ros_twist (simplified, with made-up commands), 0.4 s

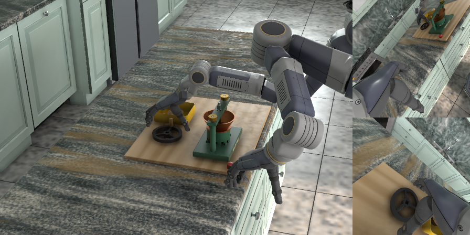R 674 -260 930, 0 0 -100, 99 -17 0, 96, tips 15 -24 117, 21 115 118, 4 117 119, -13 117 116, -28 114 95. L 369 290 1084, 0 0 -100, -82 57 0, 96, tips 15 12 123, 21 -105 124, 4 -106 125, -13 -107 122, -28 -104 102. Base. Camera 384 1392 1865, 14 -87 -47, -99 -14 -3

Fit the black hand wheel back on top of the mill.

right_twist: {linear: {x: 0.001, y: -0.001, z: -0.055}, angular: {x: 0.00, y: 0.00, z: 0.00}}
right_gripper: {position: 0.096}
right_thumb: {thumb_x: 0.000, thumb_y: 0.039, thumb_z: 0.023}
right_index: {index_x: 0.000, index_y: -0.031, index_z: 0.018}
right_middle: {middle_x: 0.000, middle_y: -0.035, middle_z: 0.015}
right_ring: {ring_x: 0.000, ring_y: -0.038, ring_z: 0.015}
right_little: {little_x: -0.001, little_y: -0.028, little_z: 0.020}
left_twist: {linear: {x: 0.000, y: 0.000, z: 0.000}, angular: {x: 0.00, y: 0.00, z: 0.00}}
left_gripper: {position: 0.096}
left_thumb: {thumb_x: 0.000, thumb_y: 0.000, thumb_z: 0.000}
left_index: {index_x: 0.000, index_y: 0.000, index_z: 0.000}
left_middle: {middle_x: 0.000, middle_y: 0.000, middle_z: 0.000}
left_ring: {ring_x: 0.000, ring_y: 0.000, ring_z: 0.000}
left_little: {little_x: 0.000, little_y: 0.000, little_z: 0.000}
cmd_vel: {linear: {x: 0.000, y: 0.000}, angular: {z: 0.000}}
